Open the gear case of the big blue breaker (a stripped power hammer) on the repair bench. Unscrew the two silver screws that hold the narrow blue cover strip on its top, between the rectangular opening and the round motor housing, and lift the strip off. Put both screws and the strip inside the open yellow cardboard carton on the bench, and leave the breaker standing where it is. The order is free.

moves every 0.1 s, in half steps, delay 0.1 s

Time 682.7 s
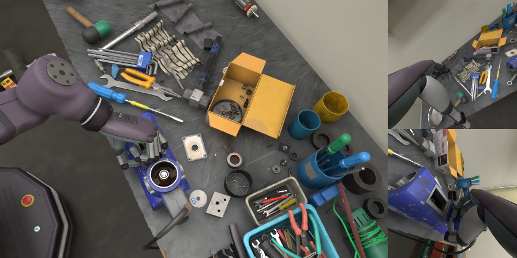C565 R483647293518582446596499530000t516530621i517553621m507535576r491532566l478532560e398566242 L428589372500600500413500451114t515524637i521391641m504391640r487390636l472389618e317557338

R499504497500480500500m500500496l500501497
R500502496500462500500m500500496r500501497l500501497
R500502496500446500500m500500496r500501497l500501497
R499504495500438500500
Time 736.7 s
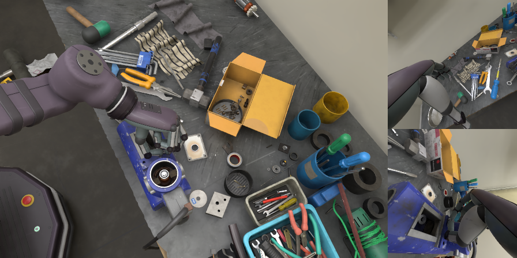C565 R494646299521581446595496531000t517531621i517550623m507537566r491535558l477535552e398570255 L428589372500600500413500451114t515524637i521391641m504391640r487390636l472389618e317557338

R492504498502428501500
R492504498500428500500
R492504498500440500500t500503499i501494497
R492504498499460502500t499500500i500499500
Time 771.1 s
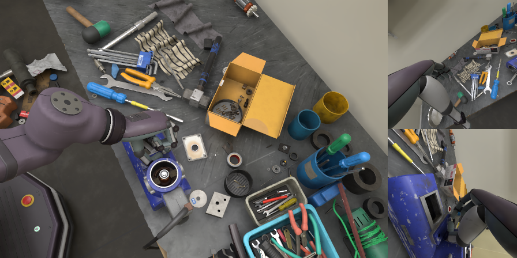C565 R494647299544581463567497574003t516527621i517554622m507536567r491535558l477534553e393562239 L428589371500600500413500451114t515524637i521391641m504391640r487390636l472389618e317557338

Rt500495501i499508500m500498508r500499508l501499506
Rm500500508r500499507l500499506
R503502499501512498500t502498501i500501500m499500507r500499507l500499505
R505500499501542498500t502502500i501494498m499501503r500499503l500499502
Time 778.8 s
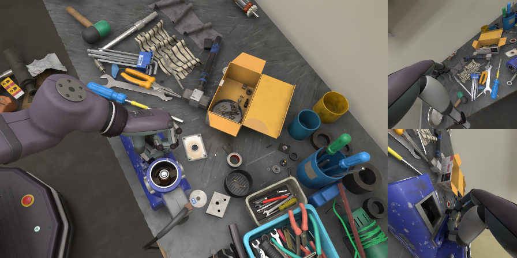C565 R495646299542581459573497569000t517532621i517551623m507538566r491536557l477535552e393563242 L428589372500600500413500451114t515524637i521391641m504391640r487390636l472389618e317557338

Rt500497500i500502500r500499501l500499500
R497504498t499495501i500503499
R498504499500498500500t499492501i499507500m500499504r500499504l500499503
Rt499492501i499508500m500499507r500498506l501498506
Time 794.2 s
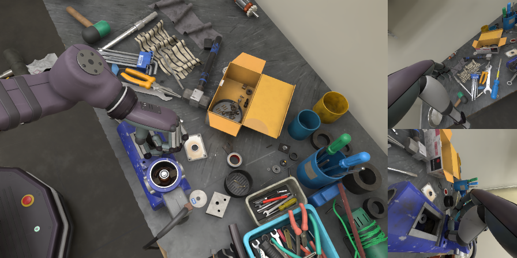C565 R494647299518581444597496525000t517532620i517552621m507535573r491532564l478532558e395570259 L428589372500600500413500451114t515524637i521391641m504391640r487390636l472389618e317557338

Rt501505499m500500496r500501497l500501497
Rm500500496r500501497l500501497
Rm500501497r500501497l500501497
Rm500501497r500501497l500501497
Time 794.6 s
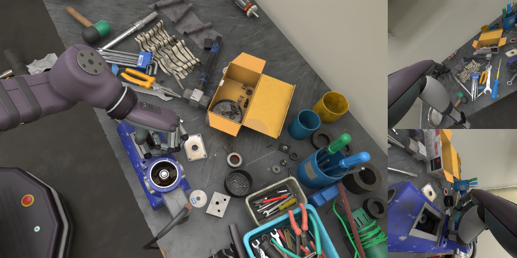C565 R494647299518581444597496525000t517533620i517552621m507535569r491534561l478534555e395570259 L428589372500600500413500451114t515524637i521391641m504391640r487390636l472389618e317557338

hold
Rm500502498r500502498l499501499
hold
R501498498
R499496497
R499494497
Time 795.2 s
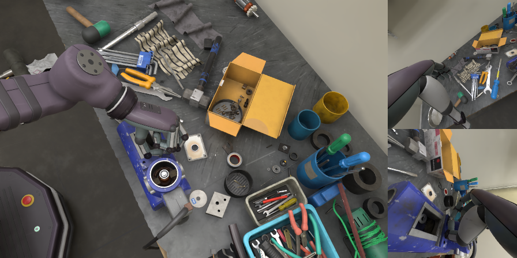C565 R494647299518581444597496525000t517533620i517552621m507538565r491536557l477535552e395570259 L428589372500600500413500451114t515524637i521391641m504391640r487390636l472389618e317557338

R499490497
Rt500503499i500497499l500501500
Rt500501500i500499501m500500502r500500501l501500501
Ri500499500m500499503r500499503l501499502
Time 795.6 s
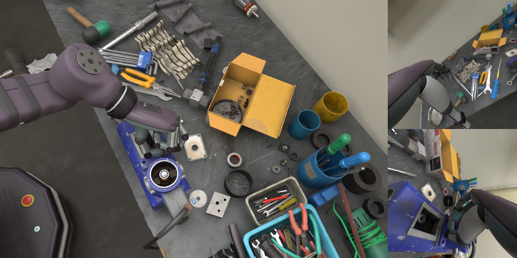C565 R494646298518581444597496525000t517533621i517553622m507538565r491536557l477536552e395570259 L428589372500600500413500451114t515524637i521391641m504391640r487390636l472389618e317557338

Rm500499504
Rt500502500i500497499r500499503l500499502
hold
hold
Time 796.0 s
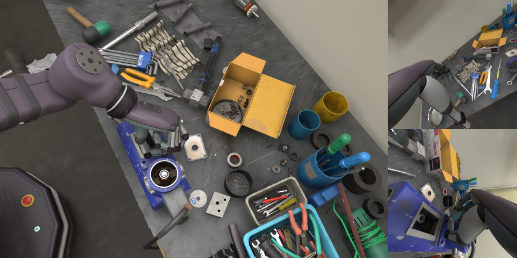C565 R494646298518581444597496525000t517532621i517553623m507537569r491535560l478534554e395570259 L428589372500600500413500451114t515524637i521391641m504391640r487390636l472389618e317557338

R497496501
R497494501
R497492501
R497490501
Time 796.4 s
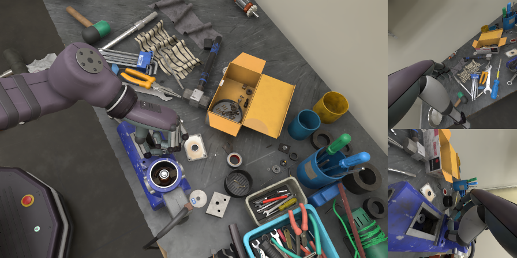C565 R494645299518581444597496525000t517532622i517553623m507537570r491535561l477534555e395570259 L428589372500600500413500451114t515524637i521391641m504391640r487390636l472389618e317557338

R500490500
R500488500
R498488499
R498488499
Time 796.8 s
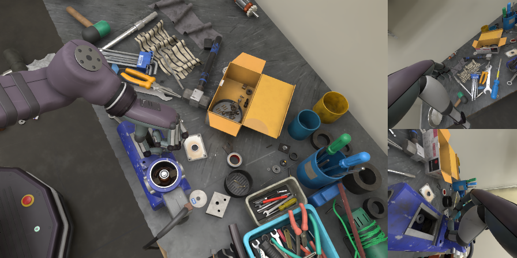C565 R494644299518581444597496525000t517532622i517553623m507537570r491535561l477534555e395570259 L428589372500600500413500451114t515524637i521391641m504391640r487390636l472389618e317557338

hold
hold
hold
hold
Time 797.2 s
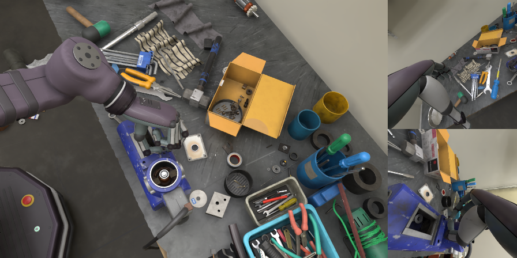C565 R494643299518581444597496525000t517532622i517553623m507537570r491535561l477534555e394570259 L428589372500600500413500451114t515524637i521391641m504391640r487390636l472389618e317557338

R503480502500498500500
R509462508501496498500
R518452517499488497500
R524456523500482496500
R532468528500472493500
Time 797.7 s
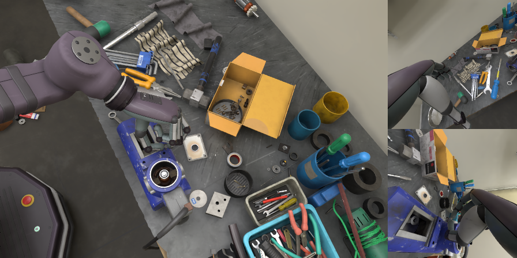C565 R496638301520581445596495529000t517532622i517553623m507537570r491535561l477534555e395570258 L428589372500600500413500451114t515524637i521391641m504391640r487390636l472389618e317557338

R537478531501464491500
R542486534502456489500
R546492536503452488500t500504498
R548496540503452488500i501496498r500500499
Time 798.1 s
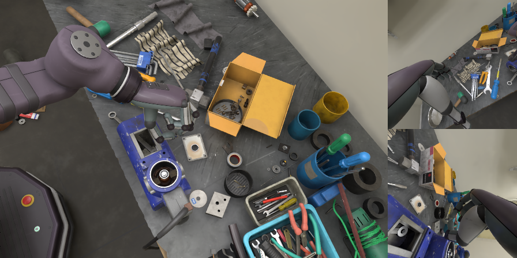C565 R502634305532580449590492544000t517532622i517553623m507537570r491535561l477534555e395569257 L428589372500600500413500451114t515524637i521391641m504391640r487390636l472389618e317557338

R549498543503452488500t500505498m500500498r500500498l500501498
R555504549503452488500i501495497m500501497r500501497
R561510559503450488500t501505498i501494497l500501498
R570518571501450487500t501506498
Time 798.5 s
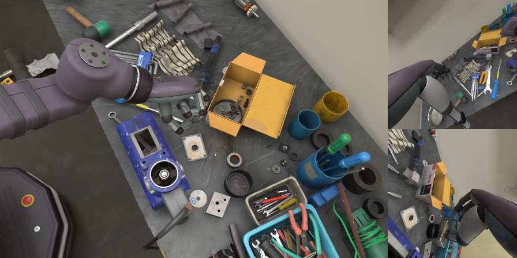C565 R511634313549577460574486565000t516533621i517552623m507537568r491535559l477535554e398570255 L428589372500600500413500451114t515524637i521391641m504391640r487390636l472389618e317557338

R577526582501450487500m500500499
R583530588503452488500r500501499l500500499
R583534591502454489500
R580538589502458489500
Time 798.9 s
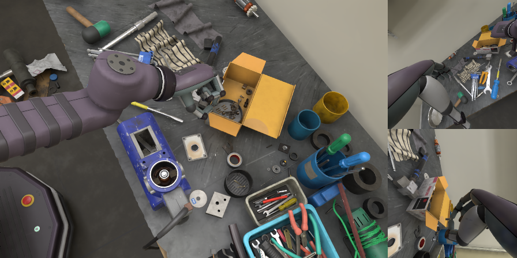C565 R523637326563574476553482583000t517533621i517552623m507537566r491536558l477535552e405578259 L428589372500600500413500451114t515524637i521391641m504391640r487390636l472389618e317557338

R577544587502462489500e578618532
R569548573502470492500e583624516
R560554556505478496500
R549558531504484500500
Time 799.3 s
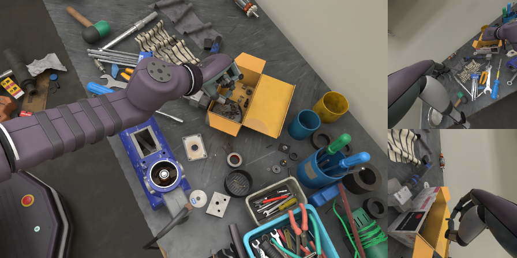C565 R537645342571570491532480593000t517533621i517552623m507537566r491537557l477535552e420599264 L428589372500600500413500451114t515524637i521391641m504391640r487390636l472389618e317557338

R539560513503488502500
R530560501503490502500t500504498i501495497
R522556494503492502500t500502499i500497498
R516552493502492504500i500498499m500499502r500499502l500500502
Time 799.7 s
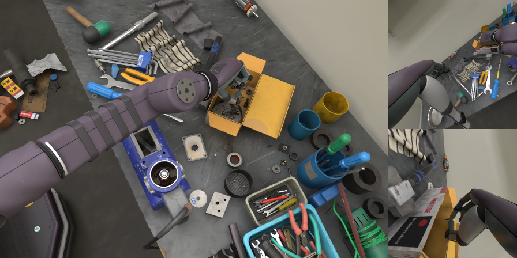C565 R543655346570571497526478594000t516533621i517552623m507537566r491537557l477535552e427612264 L428589372500600500413500451114t515524637i521391641m504391640r487390636l472389618e317557338

R511546493502492504500m500499503r500498503l500499502
R510538492m500499503r500498503l500499503
R507532492502496501500m500500502r500499502
R502524497
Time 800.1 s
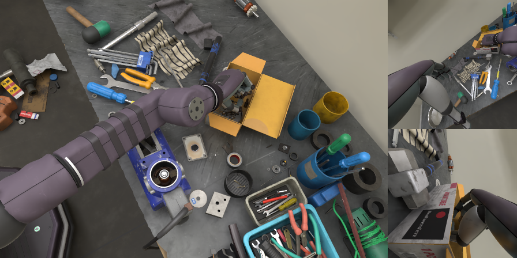C565 R545662345569572500523478595000t516532621i517553623m507536569r491535560l477534554e429617262 L428589372500600500413500451114t515524637i521391641m504391640r487390636l472389618e317557338

R502516497500498500500
hold
R498504499
hold
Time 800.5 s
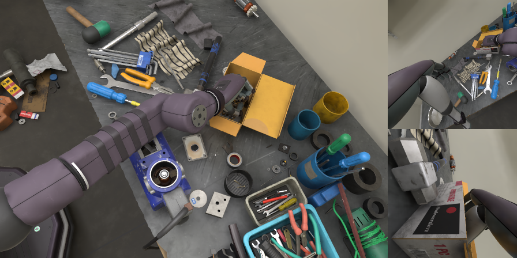C565 R546665344569572501522478595000t516532621i517553623m507536570r491535561l477534555e430620262 L428589372500600500413500451114t515524637i521391641m504391640r487390636l472389618e317557338

hold
hold
hold
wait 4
Rt500501500i500498499
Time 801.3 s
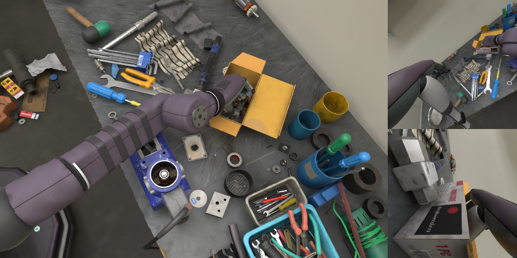C565 R546666345569572501521478595000t516532621i517553623m507536570r491535561l477534555e430621262 L428589372500600500413500451114t515524637i521391641m504391640r487390636l472389618e317557338

Rt499500500i500499500
Rt500498500i500502500
Rt500496501i500505500
Rt500493502i499506500m500499503r500499502l500499502
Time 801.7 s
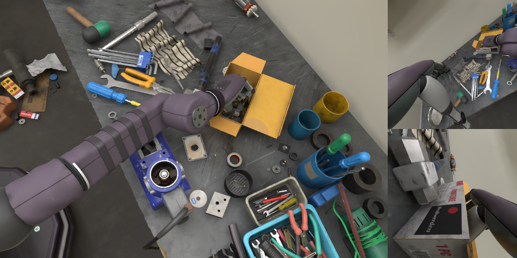C565 R546666345569572501521478595001t516530621i517555623m507536570r491535561l477534555e430621262 L428589372500600500413500451114t515524637i521391641m504391640r487390636l472389618e317557338

Rt500495500m500499506r500498505l500498504
Rm500499507r500498506l500498505
Rm500500506r500499505l500499504
R494490499r500500504l500500503
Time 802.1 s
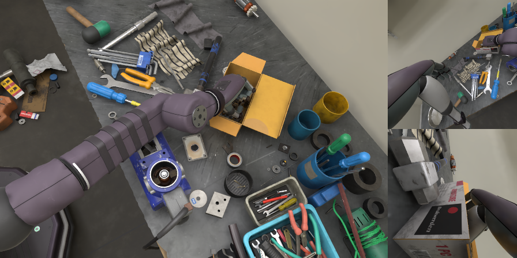C565 R546666345569572501521478595007t516525621i516559623m507535577r491532567l478532560e430621262 L428589372500600500413500451114t515524637i521391641m504391640r487390636l472389618e317557338

R491478499500502500500m500500502l500500502
R486462504499504497500
R483448506499506497500
R479436504499508495500m500500501
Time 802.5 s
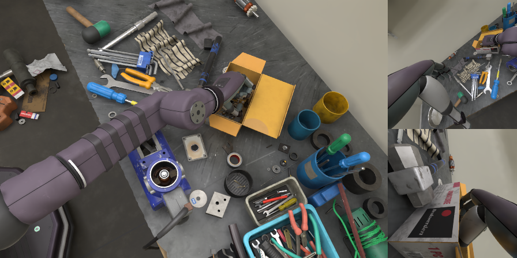C565 R545662345569572501522478595007t516525621i516560623m507535579r491533570l478532562e430618262 L428589372500600500413500451114t515524637i521391641m504391640r487390636l472389618e317557338

R472426500498510496500
R466418491499510495500
R458410480498510496500
R461420475499508497500
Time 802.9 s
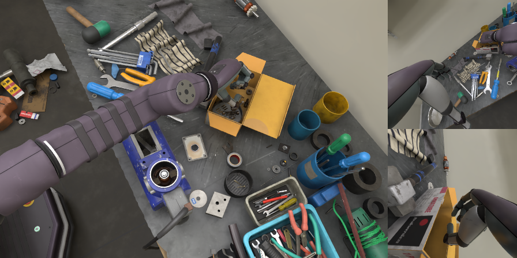C565 R540649345571570496527478594007t516525621i516560623m507535580r491533570l478532562e423603265 L428589372500600500413500451114t515524637i521391641m504391640r487390636l472389618e317557338

R474446478
R485476486
hold
hold
